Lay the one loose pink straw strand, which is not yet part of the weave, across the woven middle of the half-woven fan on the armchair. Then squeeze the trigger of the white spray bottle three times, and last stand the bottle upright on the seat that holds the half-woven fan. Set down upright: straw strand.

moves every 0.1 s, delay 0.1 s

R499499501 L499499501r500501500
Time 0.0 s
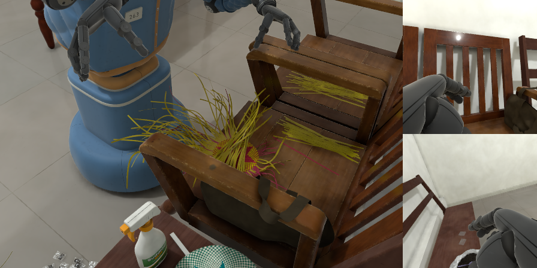C545 R457591388542564435416500446096t517487622i529606624m506607625r482607621e396531407 L555641486480566427421534552096t517513622i529394624m506393625r482393621e513655595

L502497500501500501500t500495502i499506501m500506500r501506500
L506495499503500502500t500489502i499511501m500512500r501512500
L511492498505500503500i499511501m500512500r501512500
L517488497508500505500t500489500i499512500m500512500r501512500
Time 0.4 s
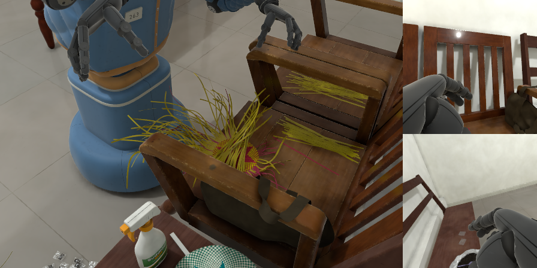C545 R457591388542564435416500446096t517487622i529606624m506607625r482607621e396531407 L557640486479568429421530553086t517505624i528403625m506402625r483402621e515654594

L524484495511501506500t500490500i499510500m500511500r501511500
L529481494513501508500t500491500i500504500m500505500r500505500
L531480494515500509500t500496500i500503500m500504500r500503500
L532479494515500509500t500501500i500501500m500501500
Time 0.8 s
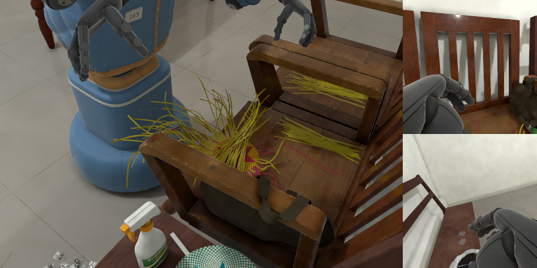C545 R457591388541564435416500446096t517487622i529606624m506607625r482607621e396531407 L568633484470576443419511557064t517493624i527413625m506413625r484413621e533647586

L533479494515500508500t500496500i500504500m500502500
L532479493515501508500t500499500i500501500r500501500
L529480494513501508500t500497500i500502500m500502500
L524483495511500506500t500491500i500505500m500503500
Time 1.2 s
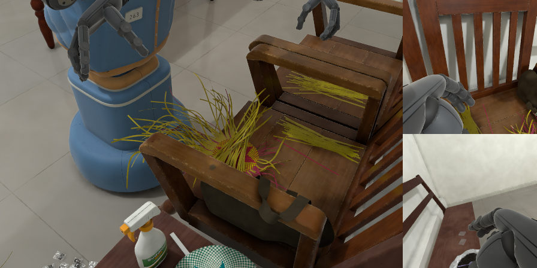C545 R457591388541564435416500446096t517487622i529606624m506607625r482607621e396531407 L582625481458583462420486558060t517492624i527416625m506415625r484414621e552631572

L518487496508500504500t500500499i500499500m500500499
L512490497505500503500t500502500m500499500
L506494499503500501500
Lt500502500
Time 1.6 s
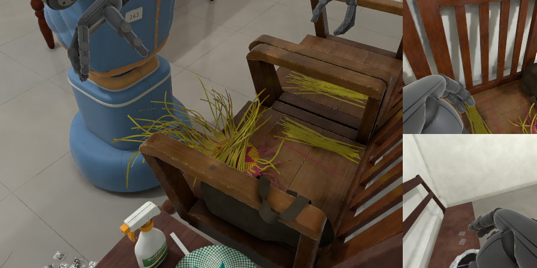C545 R457591388541564435416500446096t517487622i529606624m506607625r482607621e396531407 L589621480453583472421474556058t517490624i527416625m506415624r484415621e558621562

hold
L499499501500499500500
hold
hold
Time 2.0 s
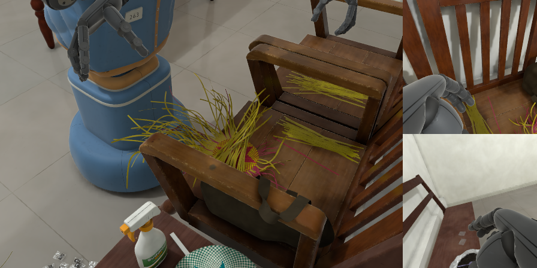C545 R457591388541564435416500446096t517487622i529606624m506607625r482607621e395531407 L590621480453584472421474555060t517491624i527415625m506415625r484415621e559620561

L500498500
R498500500502501499500
R496503499504502498500
R494507499506503498500e495503498
R492510499509505497500e494503499
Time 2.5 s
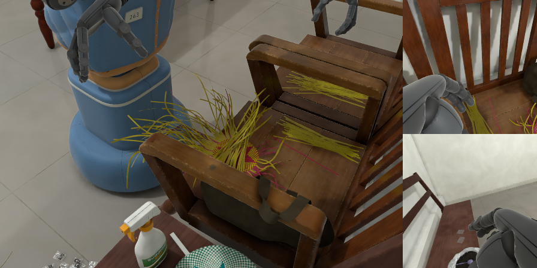C545 R457591388541565436415502447096t517487622i529606624m506607625r482607621e394532407 L590621480453584472421474555060t517491624i527415625m506415625r484415621e559620561

R491512499512506495500e488507497
R491515500515507493500e485510495
R491518501518508492500e483512495
R492520504521509490500e481514495
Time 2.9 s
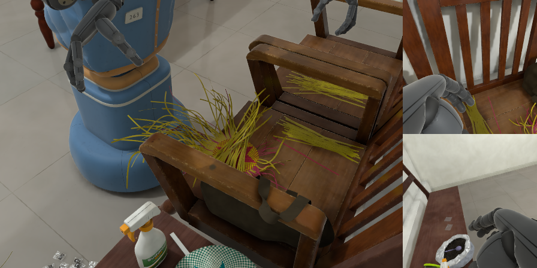C545 R453598387541573445411518457096t517487622i529606623m506607625r482607621e388535406 L590620480453584472421474555060t517491624i527415625m506415625r484415621e559620561

R495521507523510487500e479517495
R498520510525511485500e479520495
R503519513527511483500e478523495
R509516515529512480500e478526495
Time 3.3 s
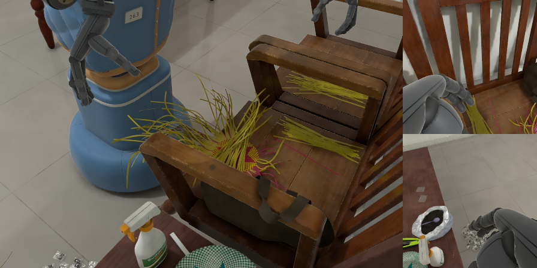C545 R452608391550580466413546483096t517487622i529606623m506607625r482607621e378543404 L590621480453584472421474555060t517491624i527415625m506415625r484415621e559620561

R514512517531513477500e479531495
R520505517532514475500e480534495 L499498501
R526498515533515473500e483536495
R530491511534516471500e486540495
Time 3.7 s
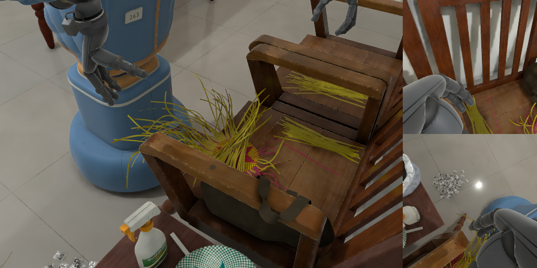C545 R459614398572569490436572528096t517487622i529606623m506607625r482607621e367557402 L590620480453584472421474555060t517491624i527415625m506415625r484415621e559620561

R532483505535517470500e490544495
R534477498537518470500e493546496
R534473490538520470500e499547496
R532472481539521472500e504549497
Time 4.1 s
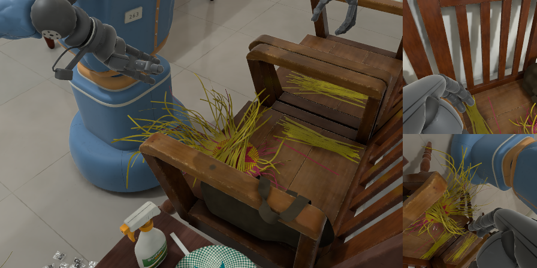C545 R475606401594533495483561578096t517487622i529606623m506607625r482607621e362577400 L590620480453584472421474555060t517491624i527415625m506415625r484415621e559620561

R528475473540521474500e509551497
R528481467541520476500e516553497
R529491463543520480500e524552497
R531501463543518484500e530550498
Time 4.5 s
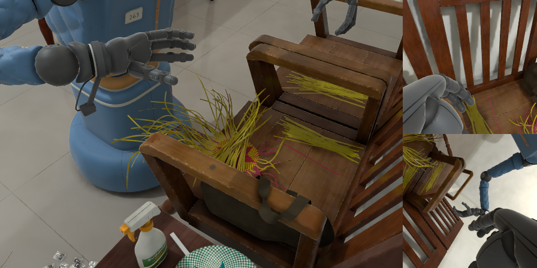C545 R490594388596503474526501596096t517487622i529606623m506607625r482607621e365598399 L590620480453584472421474555060t517491624i527415625m506415625r484415621e559620561

R534513467543516489500e536547499
R540524474544514494500e541542500
R545533485543511499500e546537501
R550540498541507503500e550532503
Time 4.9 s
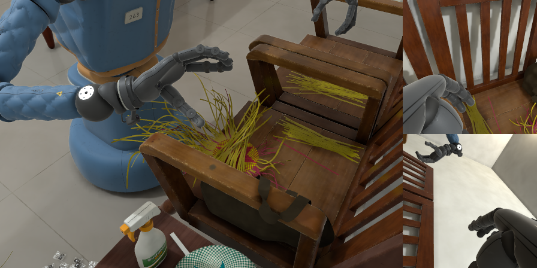C545 R503598373589509455542443571096t517487622i529606623m506607625r482607621e380618398 L590620480453584472421474555060t517491624i527415625m506415625r484415621e559620561

R554544513539503507500
R556545527536500511500
R556542538531498514500e555516507
R552537544525497516500e555512510
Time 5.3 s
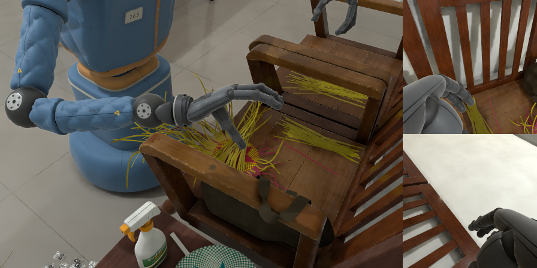C545 R530622376582547467554417515096t517487622i529606623m506607625r482607621e402629399 L590620480453584472421474555060t517491624i527415625m506415625r484415621e559620561

R546530543516497518500e553504510
R538520535508498518500e549498509
R531514531502497518500e546494509
R526511530500496518500e543492510
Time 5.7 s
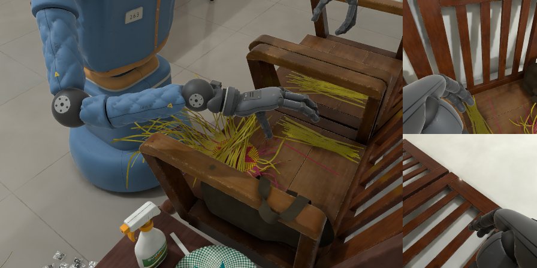C545 R551637394566574486574433497096t517487622i529606623m506607625r482607621e425632403 L590620480453584472421474555060t517491624i527415625m506415625r484415621e559620561

R522508531499496517500e540490511
R518505532498495516500e537489512
R514503532498495515500e534489512
R510501530498495513500e530489512
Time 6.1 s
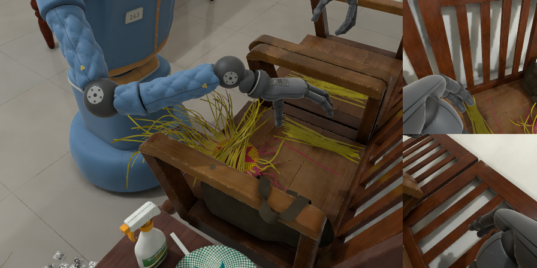C545 R561642408545589489589455503096t517487622i529606623m506607625r482607621e442628408 L590621480453584472421474555060t517491624i527415625m506415625r484415621e559620561

R507500527497494512500e526488512
R505498525497494511500e524488512
R503498523497495510500e521490511
R501498519497496509500e517491510
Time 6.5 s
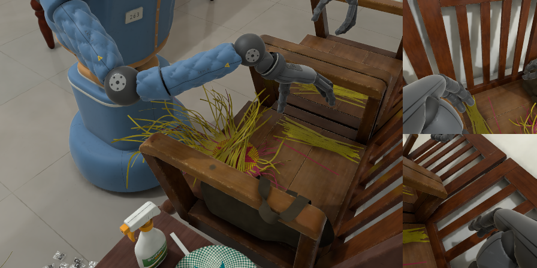C545 R564643421527595488596474512096t517487622i529606623m506607625r482607621e454623413 L590620480453584472421474555060t517491624i527415625m506415625r484415621e559620561

R500497516498497507500
R499497513499497505500
R499497509499498503500
R499498505499499502500
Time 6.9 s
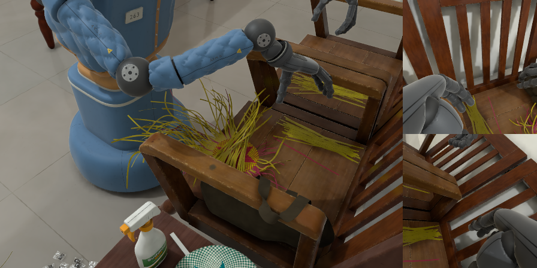C545 R565643428517598486597486518096t517487622i529606623m506607625r482607621e460619416 L590620480453584472421474555060t517491624i527415625m506415625r484415621e559620561

hold
hold
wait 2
R498498500
R497497500
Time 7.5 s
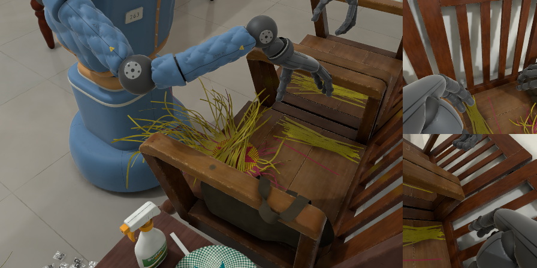C545 R565643429515598486597488520096t517487622i529606623m506607625r482607621e461619417 L590621480453584472421474555060t517491624i527415625m506415625r484415621e559620561

hold
hold
R499498500
R499502500e503507504 L499502500
R499511500e505520506 L499511499e501514495
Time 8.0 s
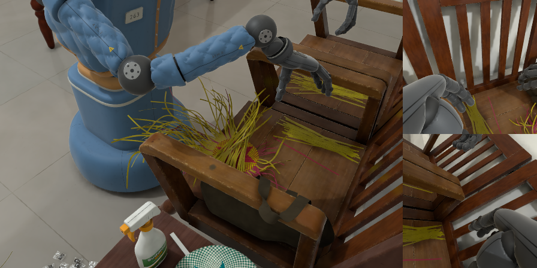C545 R564642429515598486597488519096t517487622i529606623m506607625r482607621e460619416 L590621480453584472421474555060t517491624i527415625m506415625r484415621e559620561

R500521500501499501500e506531506 L500520499e503524494
R500524500e507535504 L500524499501500501500e504528495
R499523501500500500500e506535503 L499523500e505528496
R498518500e505533502 L498518501e505526498
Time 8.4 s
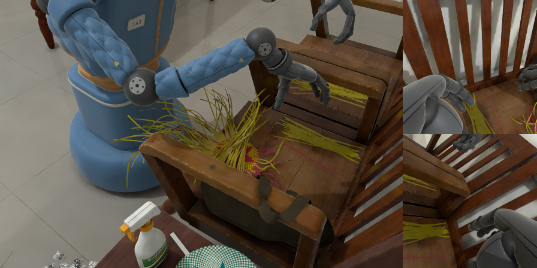C545 R565651429514598487597489520096t517487622i529606623m506607625r482607621e462631418 L590630480452583472421473555060t517491624i527415625m506415625r484415621e560629560

R498511501e507529501 L498512501499501499500e506523498
R498502501499500499500e507520501 L497502501e506515497
Re504508502
L498495501
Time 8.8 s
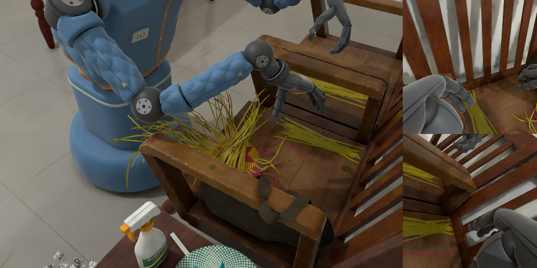C545 R564658429515598486597488520096t517487622i529606623m506607625r482607621e464644419 L590636480452583472421474556060t517491624i527415625m506415625r484415621e562639560

hold
R499501500
hold
Rm500497500
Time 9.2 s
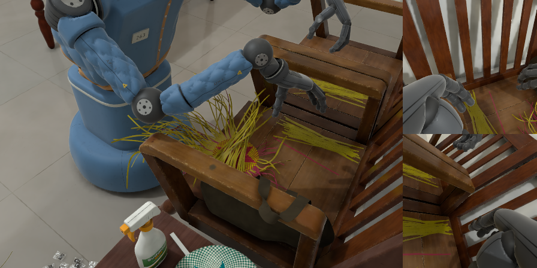C545 R564657429515598486597488520096t517487622i529606623m506607625r482607621e464644419 L590635480453583472421474556060t517491624i527415625m506415625r484415621e563638560

Rm500480498r501487502
Rm500453484r503461495
Ri500499500m500445461r505440469
Rm500462456r503450451
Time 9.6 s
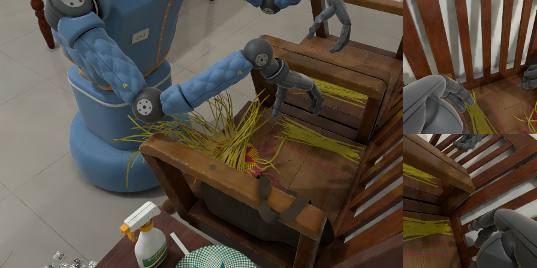C545 R564657429515598486597488520084t517487622i529606624m506570615r485577620e464644419 L590635480452583472421474556060t517491624i527415625m506415625r484415621e563638560

Rm500485469r501477455
Rr500495476
Rm500499496
R499499500t500501500i500497501r500500497
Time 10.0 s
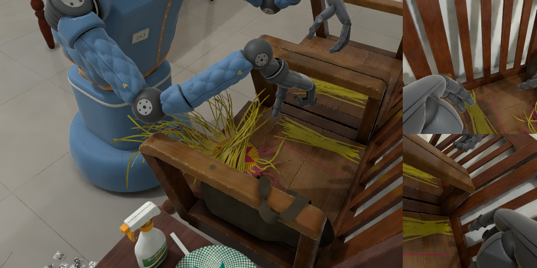C545 R564657429515598486597488520071t517487622i529605624m506544576r487540569e464644419 L590635480452583472421474556060t517491624i527415625m506415625r484415621e563638560

R502502502t500506502i499488502m500500499
R507506504501501500500t500512502i499484499
R515512507503502500500t500514502i499487497
R522518511504503500500t500510499i499490490
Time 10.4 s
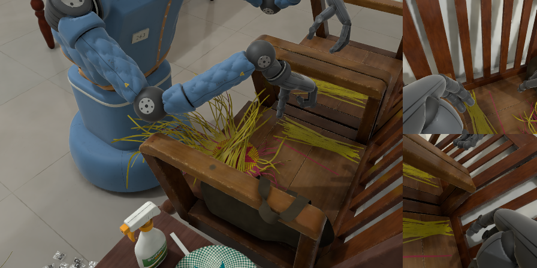C545 R567659430515598487597488519055t517496624i528590624m506544575r487540567e465644420 L590635480452583472421474556060t517491624i527415625m506415625r484415621e563638560

R526526514504503500500t500508494i499489486e516493514
R527533514504503500500t500509488i499489488e516487509
R521539511504503500500t500511485i499490494e513487507
R513543510503503500500t500510489i499490499e509491507
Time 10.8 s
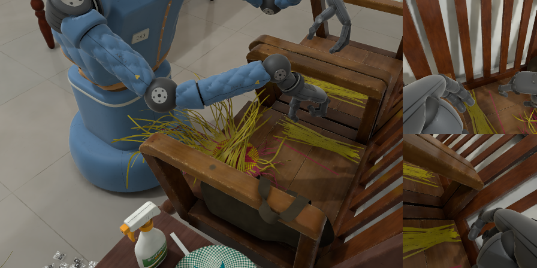C545 R579673437513599493598488514034t517510616i527576609m506544575r487540567e472641426 L590635480452583472421474556060t517491624i527415625m506415625r484415621e563639560

R504547508502502500500t500510495i499488500e506496507
R498550506501502501500t500510499i499488500e505499508
R495547505501502501500t500511499i499494499e506500511
R495541504501501501500t500509499i500496499e507500514
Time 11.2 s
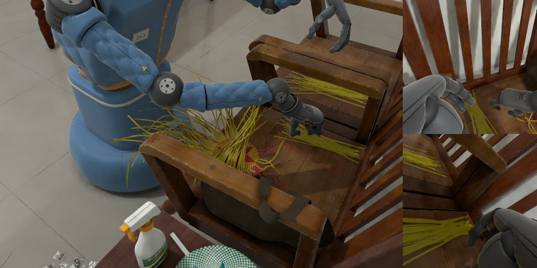C545 R581692440511599495599489510016t517521608i525563609m506544575r487540567e475639428 L590635480453583472421474556060t517491624i527415625m506415625r484415621e563638560

R496529503501501501500t500507500i500498500e508499514 L499498500
R497518502t500506500e507498512
R497508501t500498499i500496499m500500499r500500499
Rt500496500i500499500m500499500
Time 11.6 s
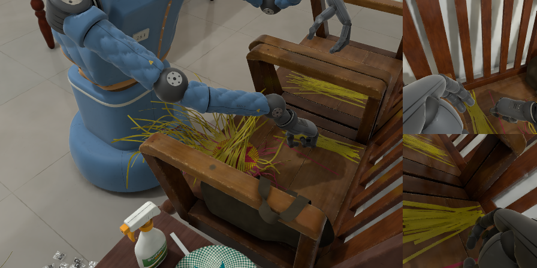C545 R580708441510599496599491509003t517532608i525559609m506544575r487540567e477638433 L590635480452583472421474556060t517491624i527415625m506415625r484415621e563638560

Rt500501500m500500501
Rm500500501
Rt500504500i500501500r500500501
Rt500502499i500498499m500500499r500499500
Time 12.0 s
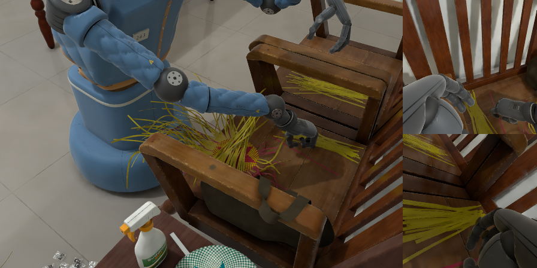C545 R580708441510599496599491509003t517531608i525558609m506544575r487540566e477638433 L590635480452583472421474556060t517491624i527415625m506415625r484415621e563638560

Rt500502500i500501500r500500501
R497497501
hold
hold
R497500501499500500500
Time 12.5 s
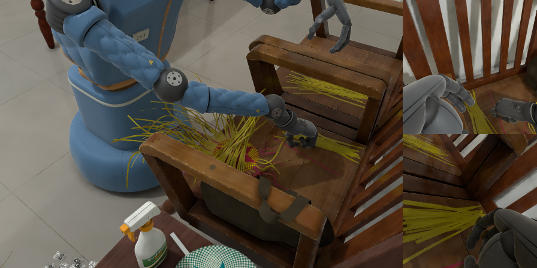C545 R580708441510599496599491509001t517534608i525559609m506544575r487540567e477639433 L590635480452583472421474556060t517491624i527415625m506415625r484415621e563638560

R496503501498500500500
R496506501498500501500
R496508500497500501500
R496509501496500500500
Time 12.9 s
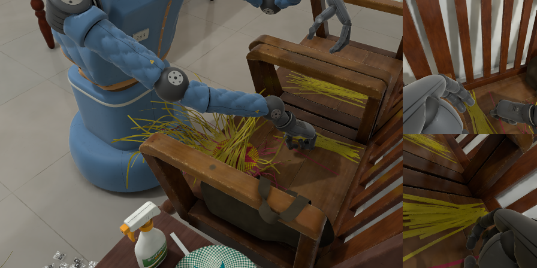C545 R579711441509599493599492509001t517534608i525559609m506544575r487540567e478639434 L590635480452583472421474556060t517491624i527415625m506415625r484415621e563638560

R496510501497500500500
R496508501498500501500
R497504501
R497501500
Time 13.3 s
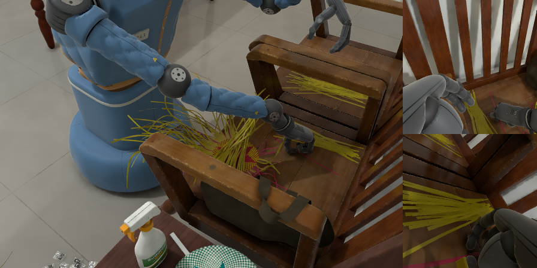C545 R579715441508599489599493509001t517534607i525559609m506544575r487540567e479640439 L590635480452583472421474556060t517491624i527415625m506415625r484415621e563638560

R496502500
hold
Rt500499501
Rt501501500i500498499m500500499r500500498
Rt501502500i500497499m500500497r500500497
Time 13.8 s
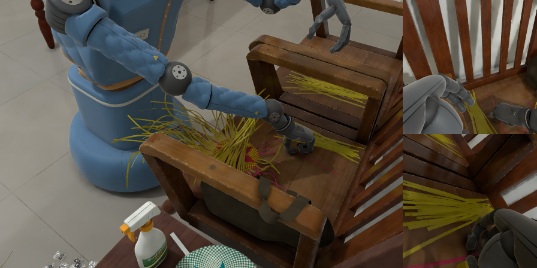C545 R579716441508599489599493509001t517534607i525559608m506544574r487540567e480639441 L590635480452583472421474556060t517491624i527415625m506415625r484415621e563638560

Rt501503499i500496498r500500497
Rt501505499i500496498m500500497r500500497
Rt501505499i500496498m500500497r500500497
Rm500500497r500500497
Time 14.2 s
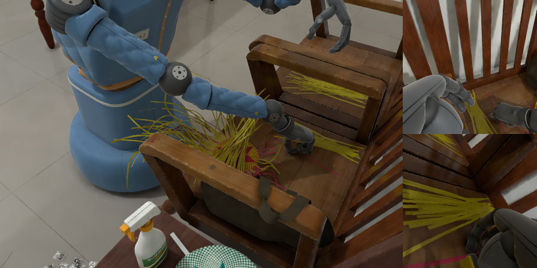C545 R579716441507599489599494509000t518538605i525554606m506544571r487540563e480640441 L590635480452583472421474556060t517491624i527415625m506415625r484415621e563638560

Rt500503500i500498500m500500497r500500497
Ri500498500m500500497r500500497
Rt500503500i500498500m500500497
Ri500498500m500500497r500501498
